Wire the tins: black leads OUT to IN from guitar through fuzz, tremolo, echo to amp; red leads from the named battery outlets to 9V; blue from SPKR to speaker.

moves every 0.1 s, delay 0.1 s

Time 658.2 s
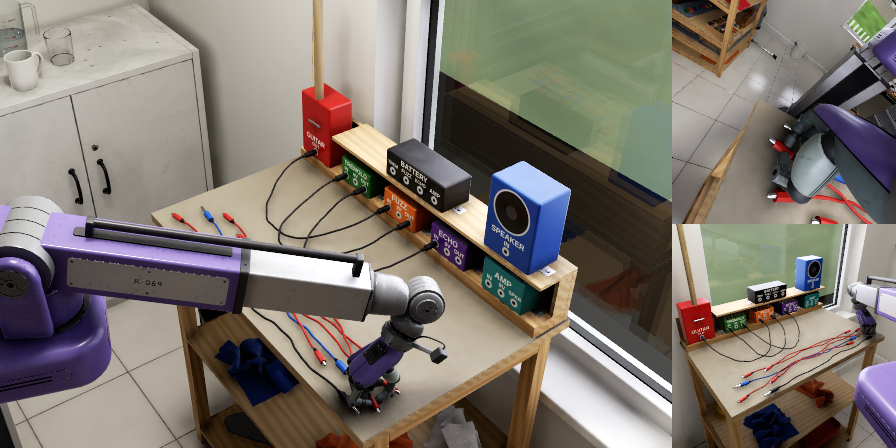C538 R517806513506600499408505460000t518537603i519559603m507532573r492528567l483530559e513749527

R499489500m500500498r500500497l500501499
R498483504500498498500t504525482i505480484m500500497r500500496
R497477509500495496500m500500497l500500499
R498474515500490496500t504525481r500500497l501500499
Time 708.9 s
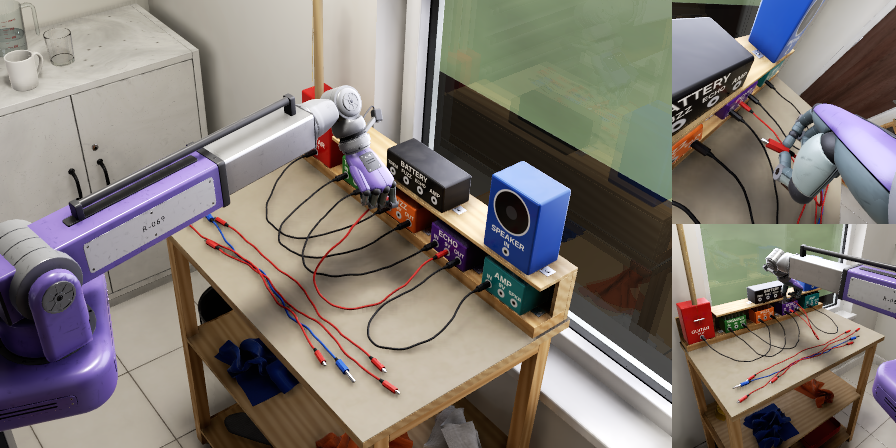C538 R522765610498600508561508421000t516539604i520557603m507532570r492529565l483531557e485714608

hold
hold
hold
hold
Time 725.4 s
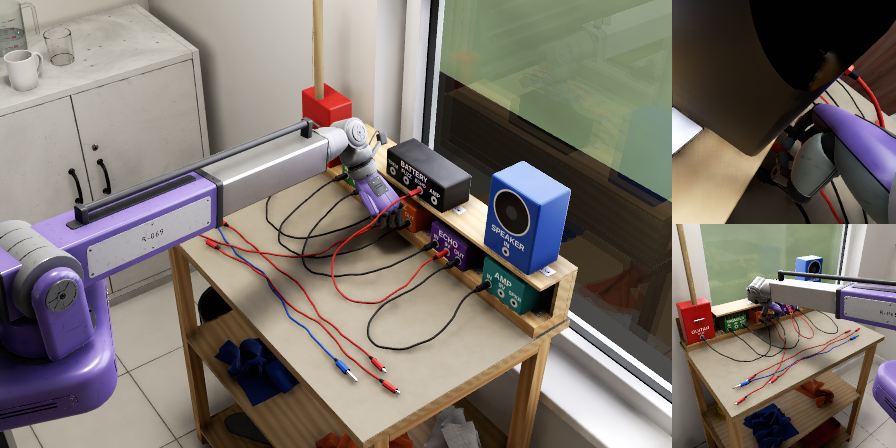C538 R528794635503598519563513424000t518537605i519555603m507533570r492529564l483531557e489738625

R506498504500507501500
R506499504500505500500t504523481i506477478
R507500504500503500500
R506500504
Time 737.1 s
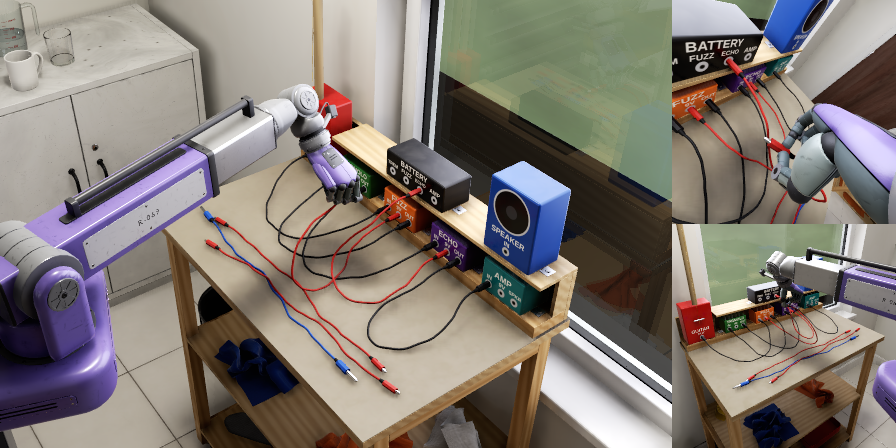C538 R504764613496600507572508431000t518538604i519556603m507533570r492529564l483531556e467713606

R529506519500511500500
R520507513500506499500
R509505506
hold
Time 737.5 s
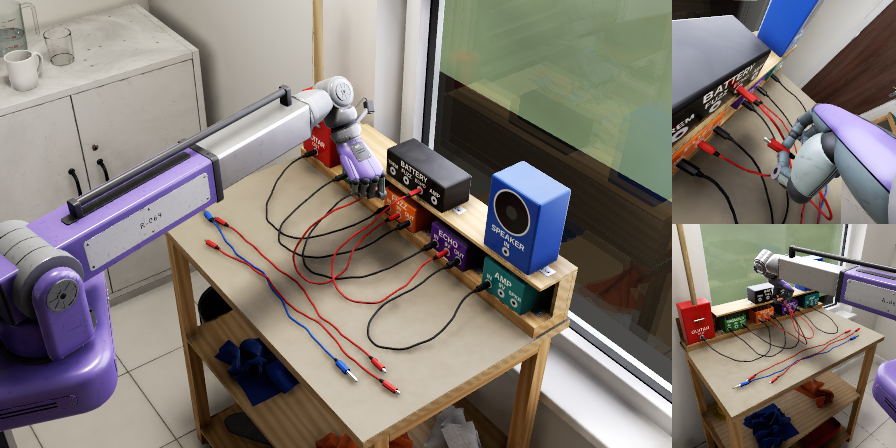C538 R517766621498600508559508420000t518538604i519556603m507533570r492529564l483531556e482714618

R499499499500500500500
hold
hold
hold
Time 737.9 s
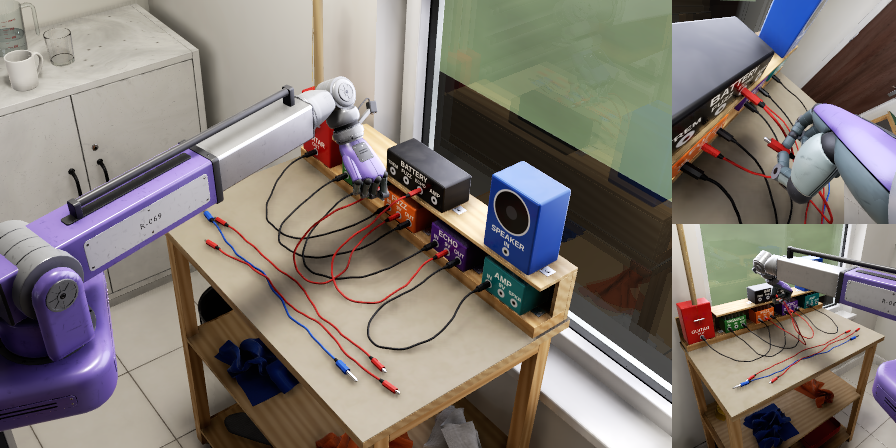C538 R517766621498600507559507419000t518538604i519556603m507533570r492529564l483531556e482715619

R504500502502501501500
R509501505503502503500
R513501508503503504500
R514501510502503503500
R516500511502502502500
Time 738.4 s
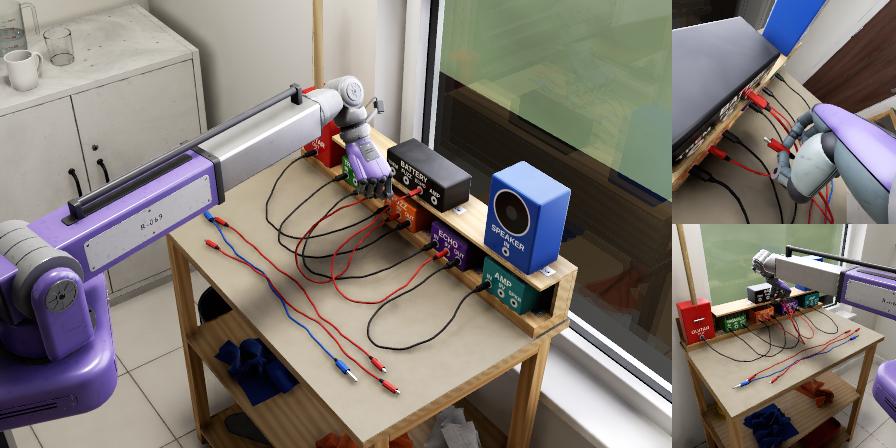C538 R520767624495599510556512418000t518538604i519556603m507533570r492529564l483531556e487715620

R516500510502501502500i505480484
R514500509502501502500
R511499507
R508499505
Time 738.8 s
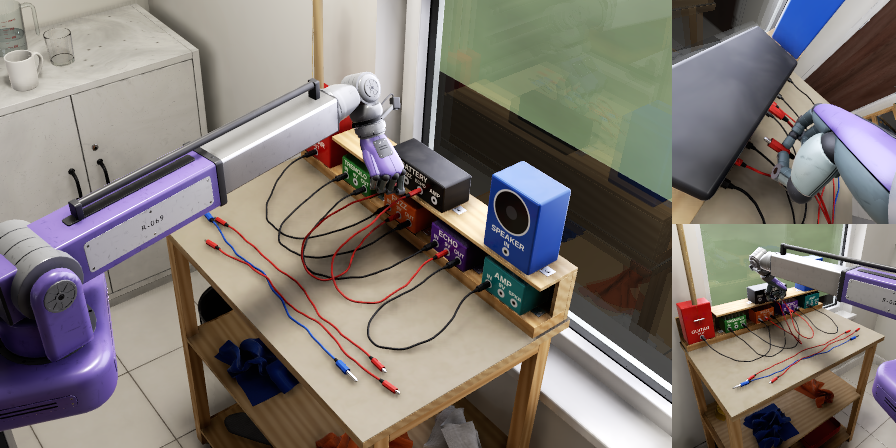C538 R527768628492599513554515417000t518538604i519556603m507533570r492529564l483531556e495714625

R505499503
R504499502
R504498502
R505498503500501500500
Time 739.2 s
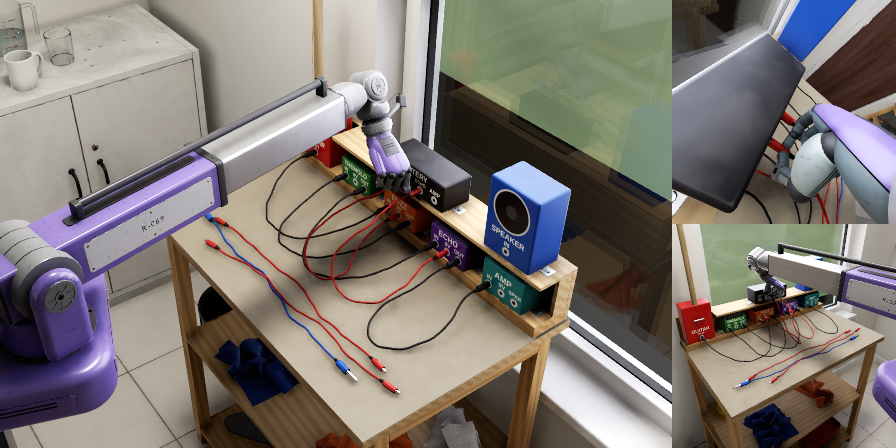C538 R530768630492599513554516417000t518538604i519556603m507533570r492529564l483531556e498714627

R505499503500502500500
R505500504500502500500
R506500504500502500500
R507499505
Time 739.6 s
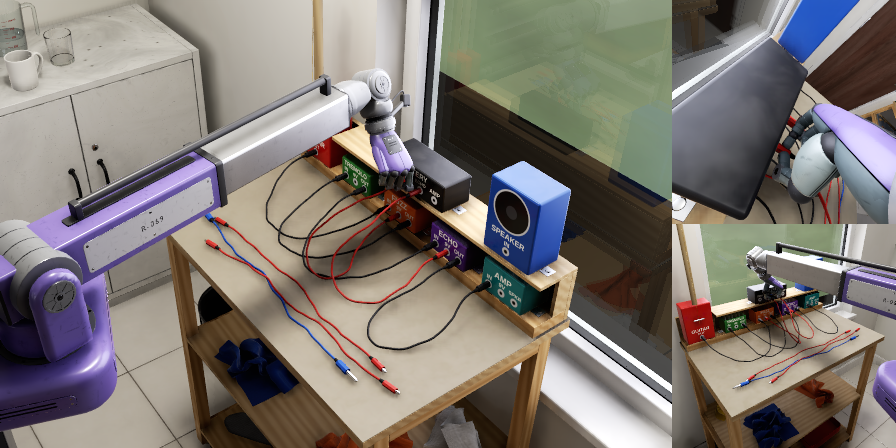C538 R531768632492599513552516416000t517538604i519557603m507533570r492529564l483531556e500715628

R507500505
R507500505t506524481i506479481
R506500504
R506500504
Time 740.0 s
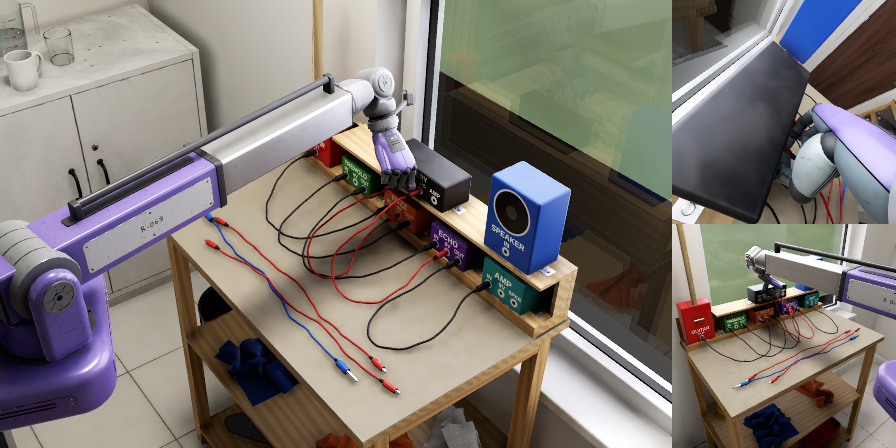C538 R533768633492599513551515415000t515538604i519557604m507533570r492529564l483531556e502715630

hold
R505500503
R505500503500500501500
hold
hold
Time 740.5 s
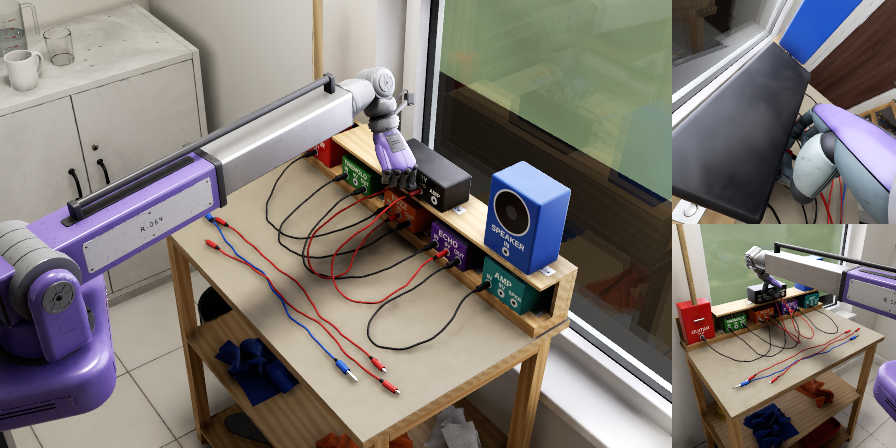C538 R533768633492599513550516415000t514539604i519557603m507533570r492529564l483531556e502715630

R503500502t504513492i503488492
Rt501500500i500501500r500500501
R501500501t500499500r500500501
R500501500r500500499
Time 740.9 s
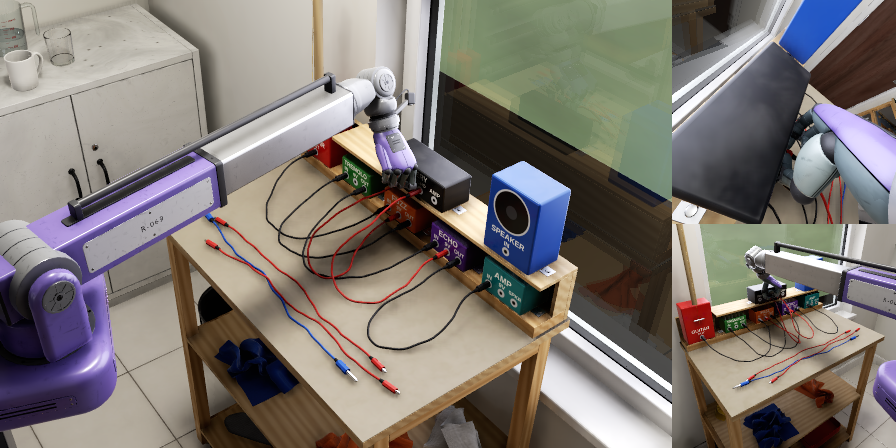C538 R533767633492599514550516415000t514538604i519558604m507533570r492529564l483531557e502714630

R498500498t501499500i500499500r500500499
R497500497t501498499i500501500
R495498496t500494501i499505501m500500501r500500501l500500501
R493496495t501492500i499507501m500502505r499501505l500500502
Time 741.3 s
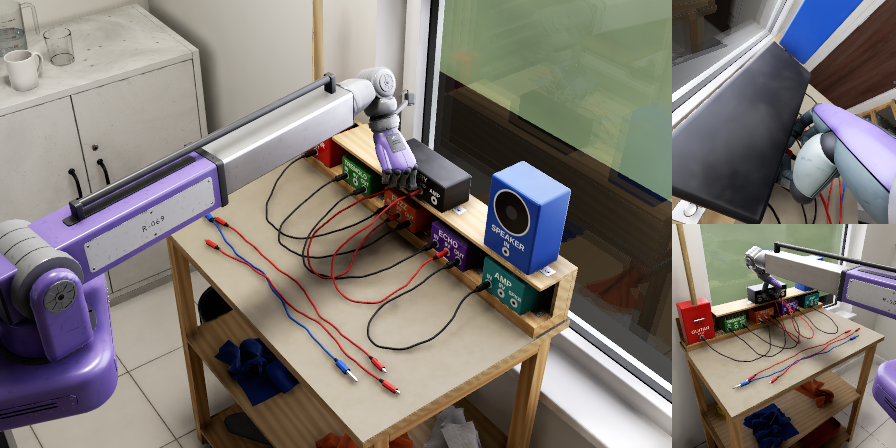C538 R533768633491599513550516415000t514536604i519559604m507533570r492528564l483531557e502714630

R492493494t503494500i499506501m500501510r499501505l500500509
R492490493t503499499i500501500m499502512l500500506
R488486491500498500500i500500501r500502508l500501509
R483483490500495499500i500499500m500501503r500502507
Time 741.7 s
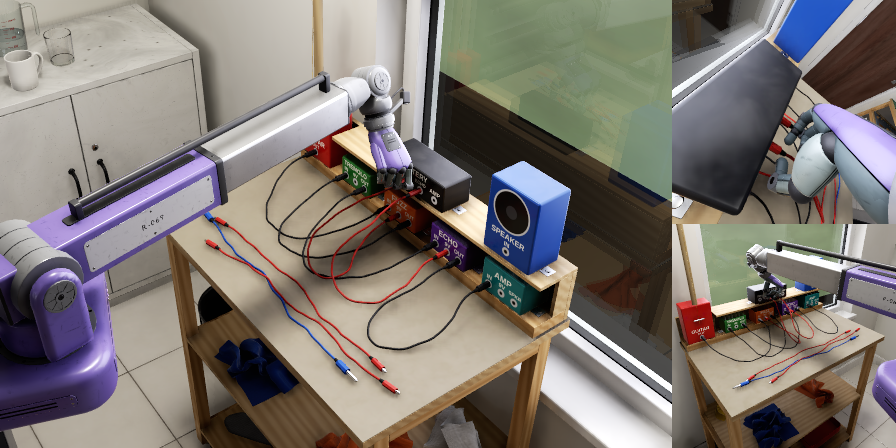C538 R530765631491599513550516415005t517530604i518565605m506534581r492530570l482531563e500712628

R475487493500490499500m500501503
R470494497500486499500m500501503
R466499501499482498500r500500501l500501502
R464501504499480498500m500501503l500501502
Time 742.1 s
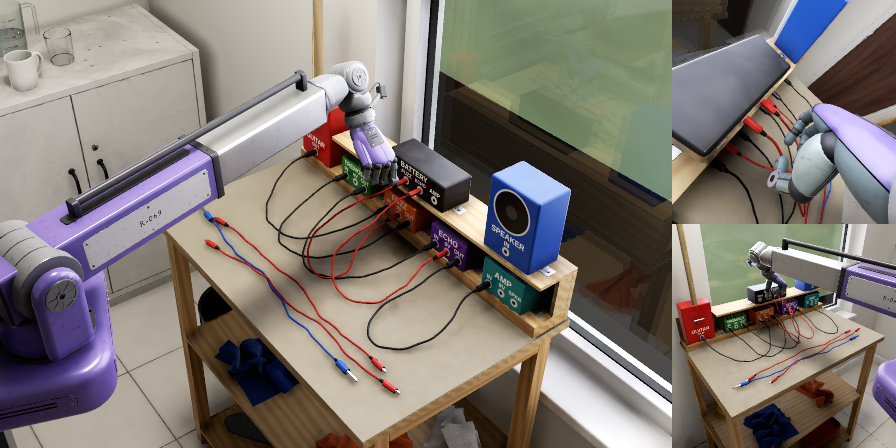C538 R519761629491599512563515424004t517531604i518565605m506535585r492531577l482532568e489709623

R463503505500480498500l500501502
R463503505500480498500
R463503504500481498500
R462503505501480498500l500500501
